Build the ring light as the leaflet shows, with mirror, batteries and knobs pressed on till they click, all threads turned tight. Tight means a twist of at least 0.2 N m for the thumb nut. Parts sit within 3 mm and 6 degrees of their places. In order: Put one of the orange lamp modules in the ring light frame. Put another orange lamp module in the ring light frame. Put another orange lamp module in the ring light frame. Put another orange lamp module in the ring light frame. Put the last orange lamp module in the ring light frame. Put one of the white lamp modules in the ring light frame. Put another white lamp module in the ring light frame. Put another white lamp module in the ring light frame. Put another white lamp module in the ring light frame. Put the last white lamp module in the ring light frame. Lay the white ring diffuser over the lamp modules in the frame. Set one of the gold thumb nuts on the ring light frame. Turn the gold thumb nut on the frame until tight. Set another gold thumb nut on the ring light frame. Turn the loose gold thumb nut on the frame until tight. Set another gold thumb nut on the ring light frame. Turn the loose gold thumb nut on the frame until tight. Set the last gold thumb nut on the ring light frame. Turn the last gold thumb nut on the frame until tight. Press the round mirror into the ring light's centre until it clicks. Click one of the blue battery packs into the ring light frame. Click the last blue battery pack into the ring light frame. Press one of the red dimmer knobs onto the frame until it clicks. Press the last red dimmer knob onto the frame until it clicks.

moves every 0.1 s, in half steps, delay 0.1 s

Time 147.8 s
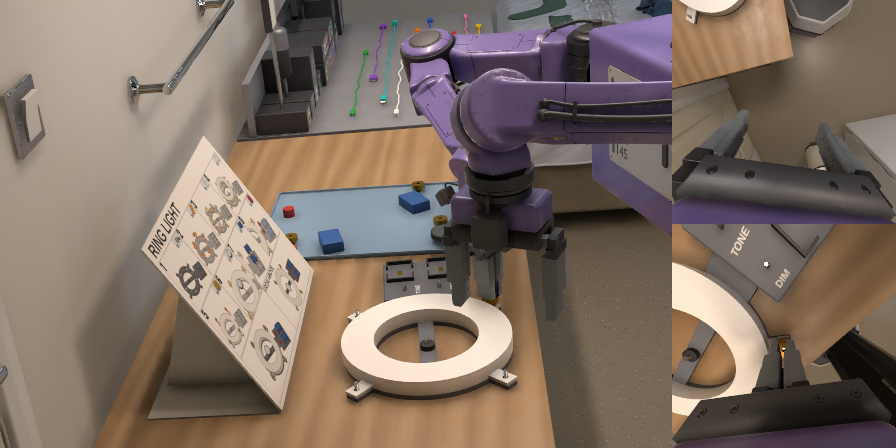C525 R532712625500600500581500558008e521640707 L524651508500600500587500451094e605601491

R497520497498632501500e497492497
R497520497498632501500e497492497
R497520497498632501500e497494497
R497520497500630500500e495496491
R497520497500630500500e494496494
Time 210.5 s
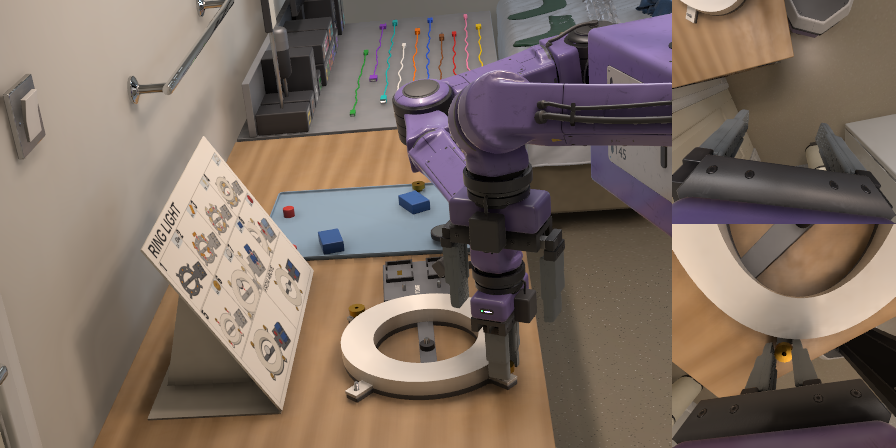C525 R530713574500600500548500588024e514646656 L523652508500600500587500451094e605601491

R500504500
R498504501
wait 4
R499504503
R501504502
R500504500
R499504498
R497504499
hold
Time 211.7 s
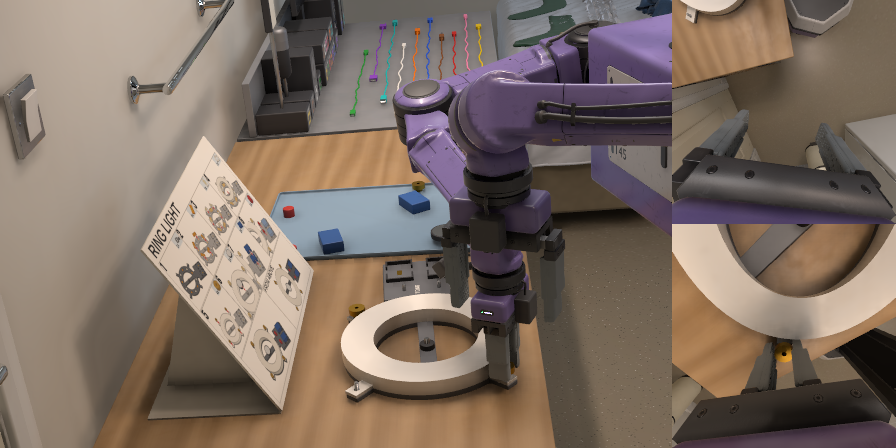C525 R530714574500600500548500588024e514646655 L523652508500600500587500451094e605601491

R496502501
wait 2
R496504501
R497504503
R497504505
R499504504
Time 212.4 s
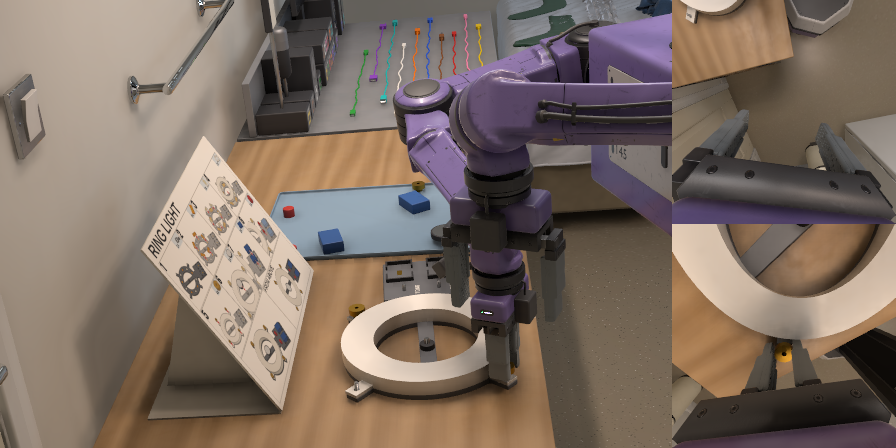C525 R530714574500600500548500588024e514646656 L524652508500600500587500451094e605601491

hold
R501504504
hold
R503502501
R503504501
R504504501
R504504499
R501504497
R501502497
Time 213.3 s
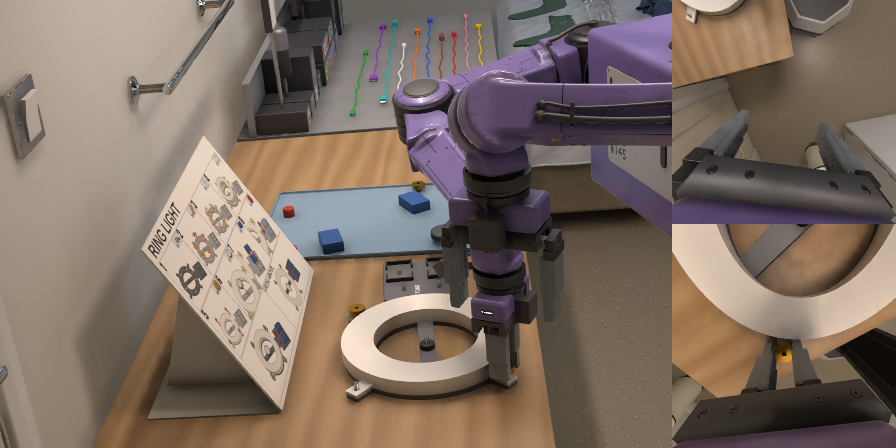C525 R530714574499600500548500588024e514646656 L523652508500600500587500451094e605601491

R501502496
hold
R499504496
R496504495
R496502495
R495502497
R496502499
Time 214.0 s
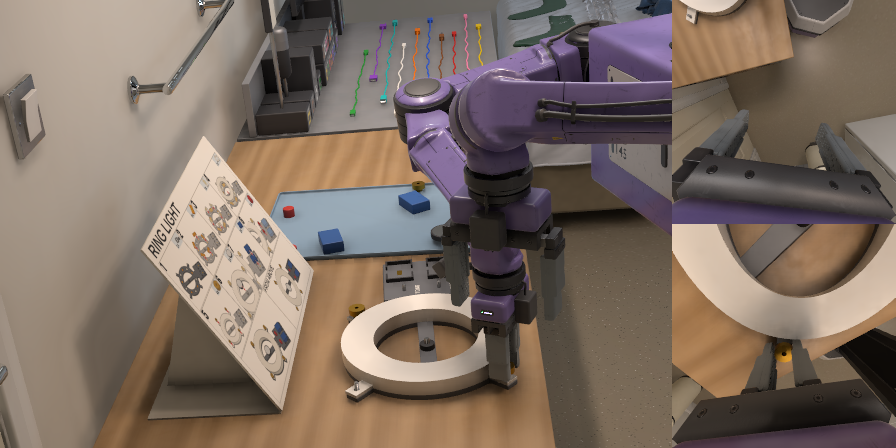C525 R530714574500600500548500588024e514646655 L524651509500600500587500451094e605601491

R496504501
R497502503
R499502504
R500504506
hold
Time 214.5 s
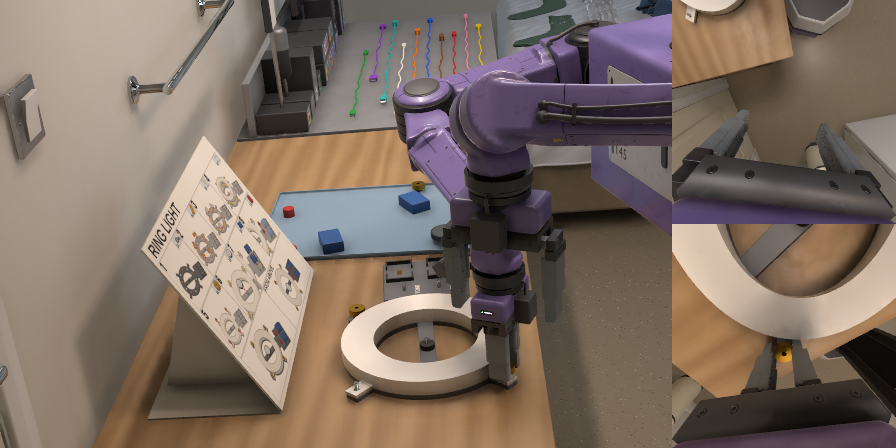C525 R530714574500600500548500588024e514645656 L523652508500600500587500451094e605601490

R502504506
R501504504
R503504501500502500500
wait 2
R508502498
R506498498
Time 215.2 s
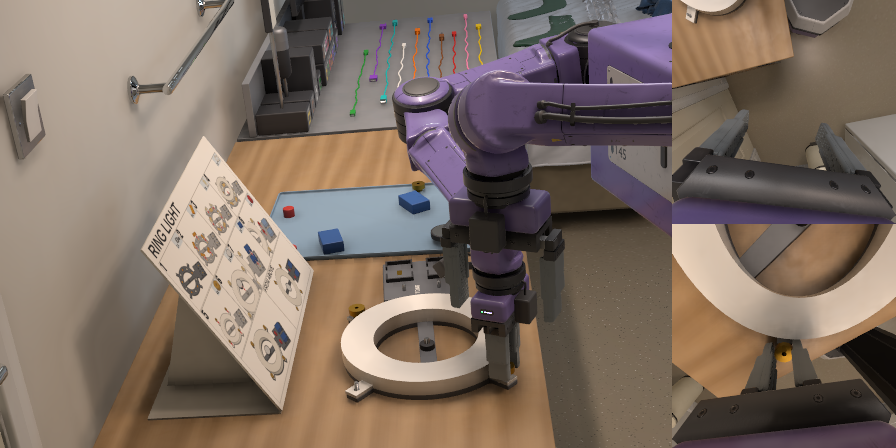C525 R530714574499600500549501587024e514645656 L523652508500600500587500451094e605601491

R504496499499500498500
hold
R506500498
R506502498
R506504498
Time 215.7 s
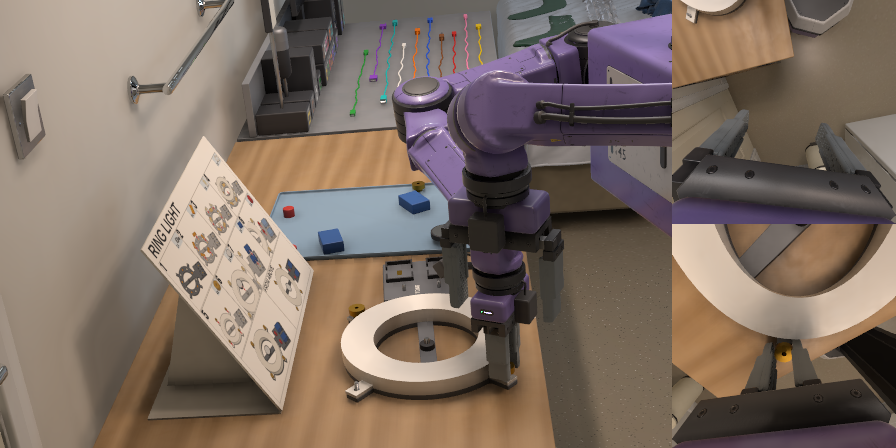C525 R530714574499600500549500587024e514645655 L523652508500600500587500451094e605601491

R506508498
hold
R505506496
R503504497
R502504499
R500504500
R499504503
R499502503
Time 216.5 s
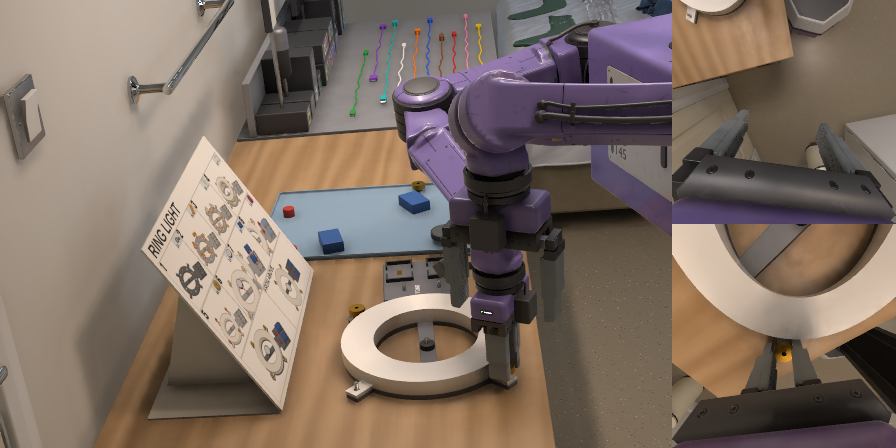C525 R530714574500600500549500587024e514645656 L523652508500600500587500451094e605601491

hold
R499504504
R499504503500502500500
hold
R497504505
R498504507
hold
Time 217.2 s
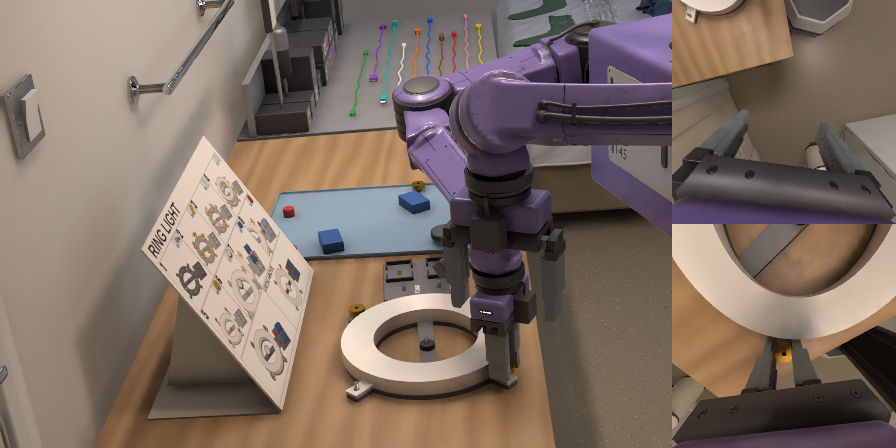C525 R530714574500600499549501587024e514645656 L523652508500600500587500451094e605601490

R499504509
R501500502500500500500
hold
hold
hold
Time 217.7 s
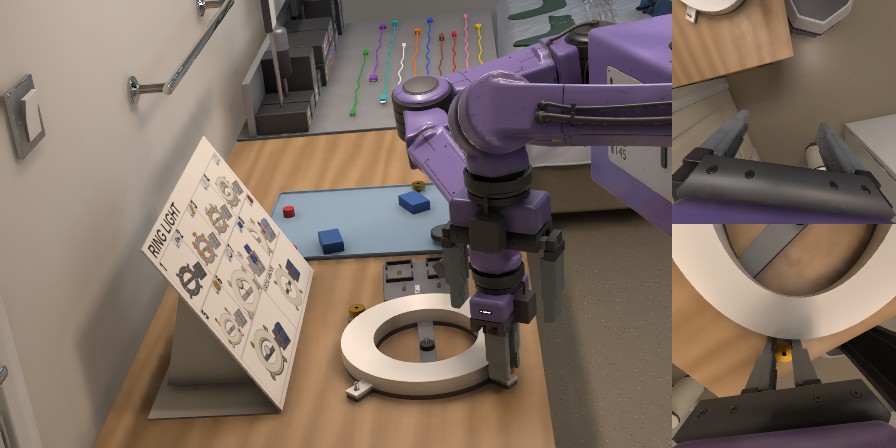C525 R530714574500600499549501587024e514645656 L523652508500600500587500451094e605601491

hold
R499500503500540500500
R499500503502580499500e499478496
R499500503503612501500
R499500503503614501510e500470494
R499500503502582499507
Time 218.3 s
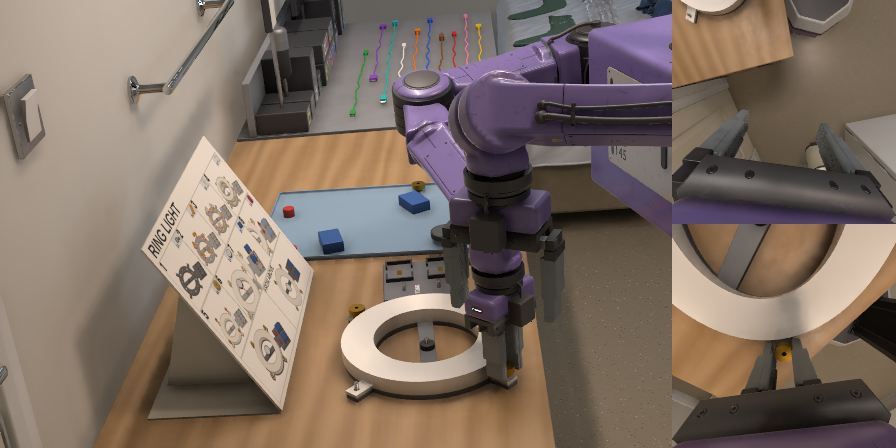C525 R530714574500600499577500564024e514642655 L523652508500600500587500451094e605602491

hold
R500500500502514499500
R501500504500502500500
R501490504500490500500
R501478504500472500500
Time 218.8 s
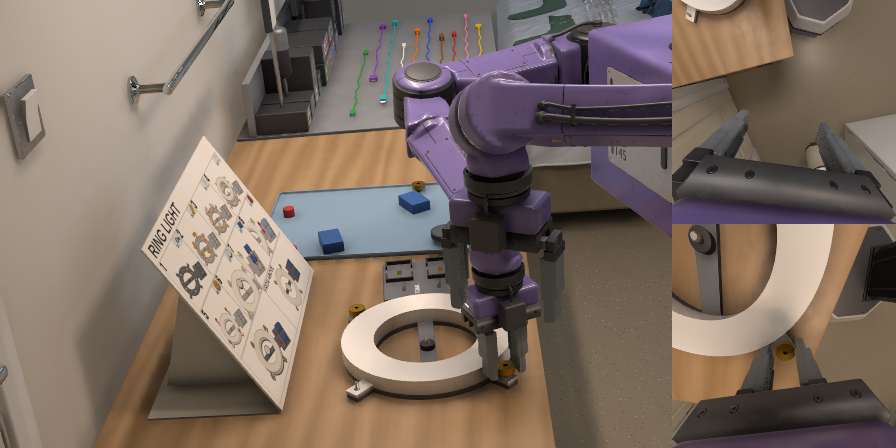C525 R530714574500600500594500533032e514639654 L523652508500600500587500451094e605602491

R501476502500434500500e499508504
R500486500501398502478e501524502
R502498499500374500500e501540504
R500502500500364500500
R500500500500362500500e502538506
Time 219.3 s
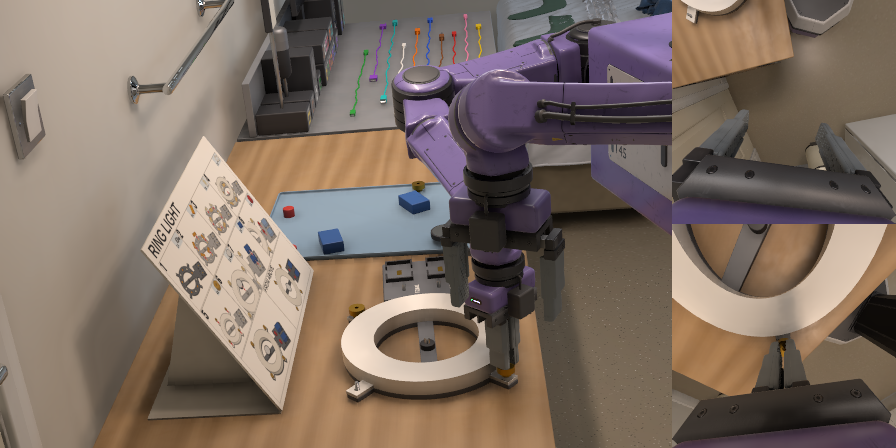C525 R530711574500600500566500575009e514641656 L523652508500600500587500451094e605601490

R500500500500368500500
R500508500500406500500e504536505
R500514500500456500500
R500514500500526500500
R500510500500580500500e499486496
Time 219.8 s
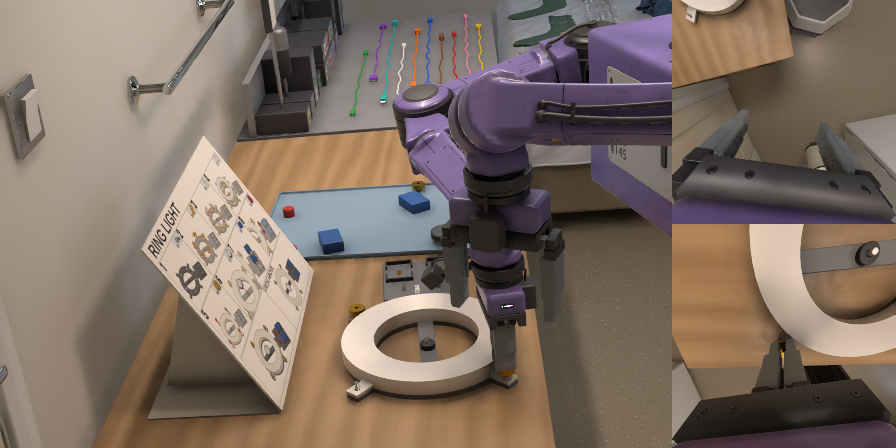C525 R530711574500600500492500600009e514648656 L523651508500600500587500451094e605601490

R500512500500614500500e497474497
R500512500500628500500e498474494
R500512500500632500500e498470494
R500512500500632500500e499470496
R499512498500632500500e500472494
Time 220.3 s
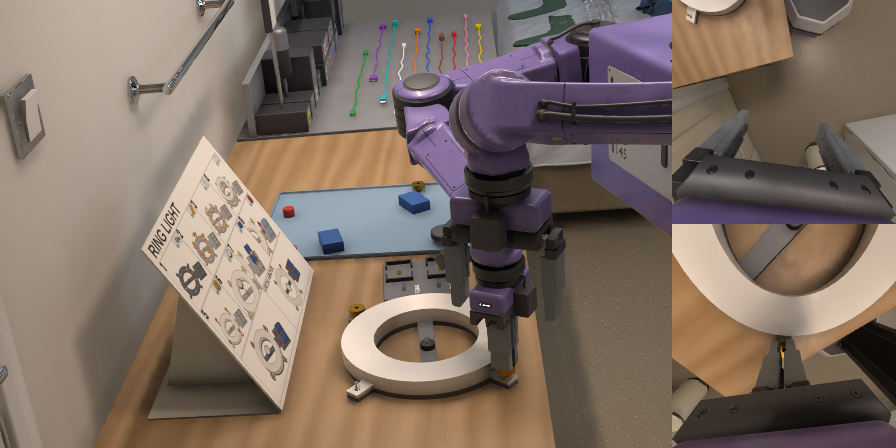C525 R530711574500600500560500580009e514643656 L524651508500600500587500451094e605601491

R499512498500632500500e501468489
R499512498500632500500e503468489
R499512498500632500500e504466486
R499510498500630500500e505464488
R497510499500630500500e505462490
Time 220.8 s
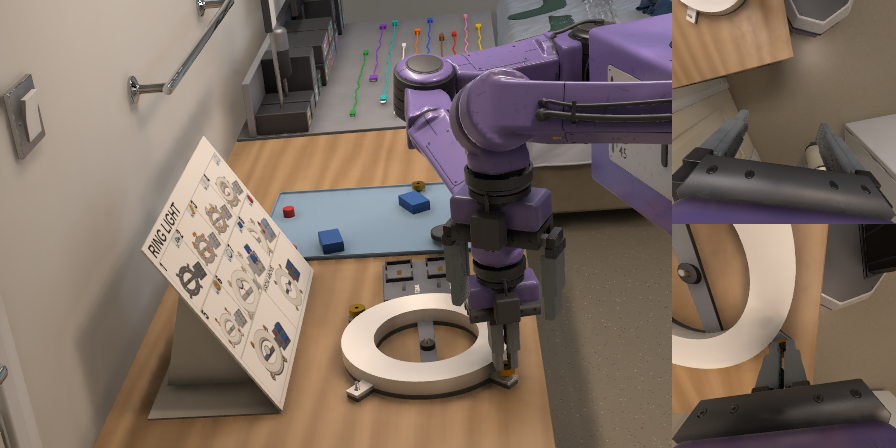C525 R530711574500600500599500488009e514633653 L524651508500600500587500451094e605601490

R497510497500632500500e506466487
R497510497500632500500e508462487
R497510497500632500500e510464484
R497510497500632500500e512460484
R497510497500632500500e513460483
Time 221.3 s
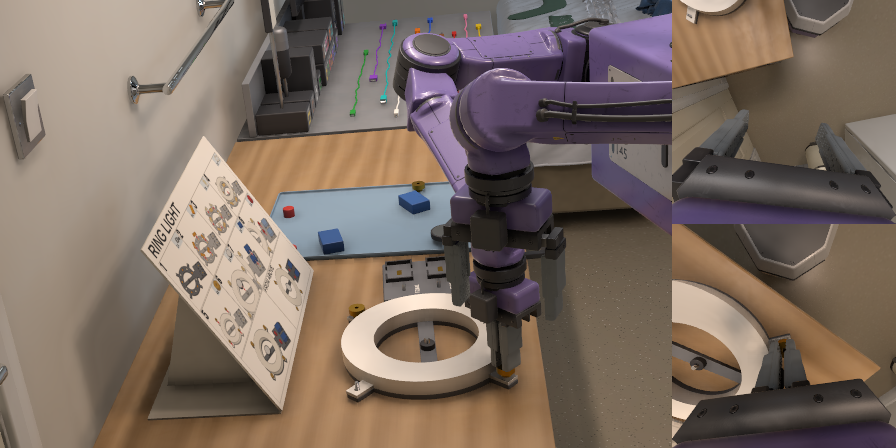C525 R530711574500600500556500417009e516627651 L524651508500600500587500451094e605601491

R496510499500626500500e513462483
R496510499500590500500
hold
hold
hold
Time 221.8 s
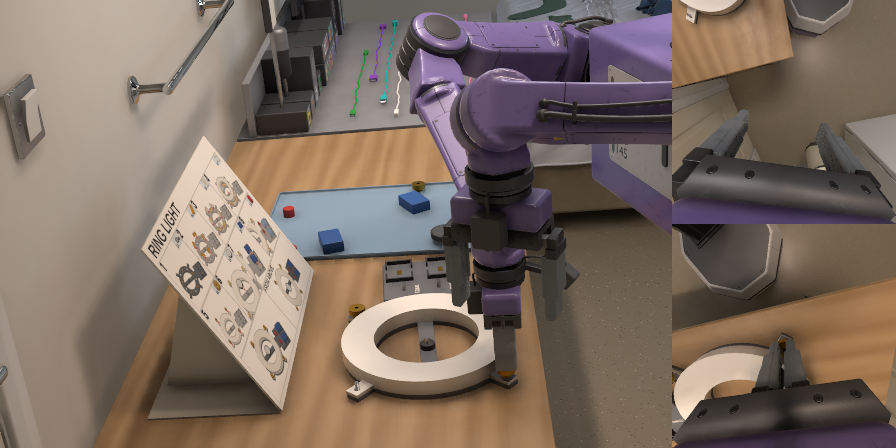C525 R530711574500600500485500401009e518619648 L524651508500600500587500451094e605601490

hold
R496502499
R496498499500496500500
R496496499500460500500
R498496501498418501500e490524514
R501498502498384501500e486540515
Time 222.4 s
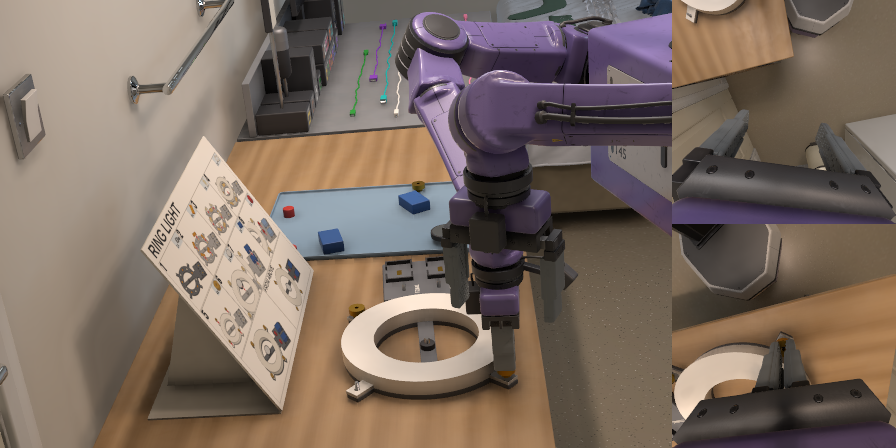C525 R530711574500600500489500401009e518619649 L523652508500600500587500451094e605601490

R501500502498372501500e485548518
R500500500500368500500e487548517
R500500500501368502500
R500500500501368502500e492544509
R500500500500368500500
